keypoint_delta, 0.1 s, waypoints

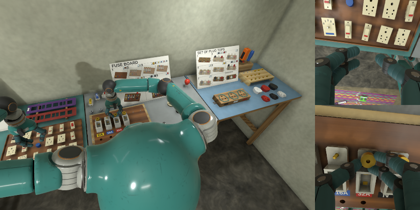R -217 796 660, 1 100 1, 88 -1 47, 13, tips 0 -18 145, 12 18 146, -12 8 146. L -518 683 393, 0 100 1, 90 0 43, 25, tips 0 22 145, 12 -21 146, -12 -21 146. Base. Camera 856, 4 72 69, 100 -6 0

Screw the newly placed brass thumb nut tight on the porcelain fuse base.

R500500502493500487505500511t500495500i500506500m500513500 L500500500497500498504501503t500500500i500500500m500500500 B501500500
